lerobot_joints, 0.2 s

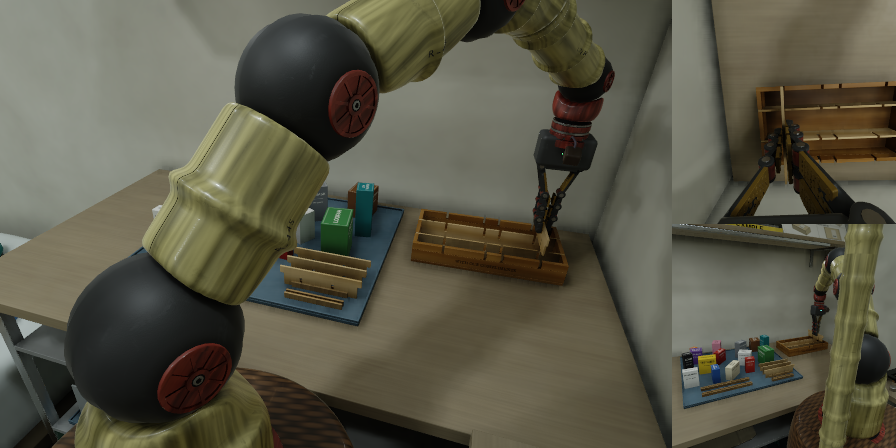R joints 42 42 16 56 0 65 -32, 594 -512 100, 0 0 -100, 19 98 0, 3. Torso joints 142. Base. Camera -209 -159 515, 87 7 -49, 9 -100 1
{"j1.pos": 42.3, "j2.pos": 42.5, "j3.pos": 16.5, "j4.pos": 55.9, "j5.pos": 0.2, "j6.pos": 65.0, "j7.pos": -31.7, "grip.pos": 2, "t1.pos": 141.9, "forward.pos": 0.0, "left.pos": 0.0, "turn_left.pos": 0.0}

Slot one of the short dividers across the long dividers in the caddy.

{"j1.pos": 42.5, "j2.pos": 41.3, "j3.pos": 17.6, "j4.pos": 57.4, "j5.pos": 1.0, "j6.pos": 62.4, "j7.pos": -32.3, "grip.pos": 0, "t1.pos": 141.9, "forward.pos": 0.1, "left.pos": 0.0, "turn_left.pos": 0.0}
